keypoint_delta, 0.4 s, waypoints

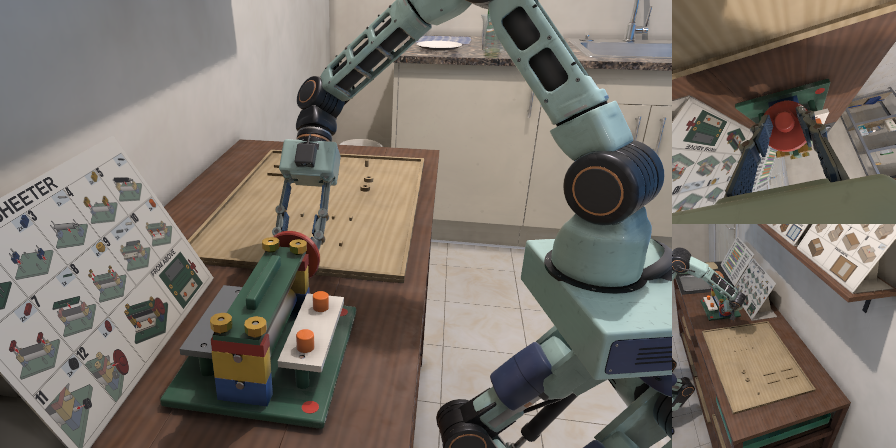R -68 453 859, -14 71 -70, 98 0 -19, 45. Base. Camera 548, 0 44 90, 100 1 0

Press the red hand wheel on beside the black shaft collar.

R508420540500500499500500499 B500500500
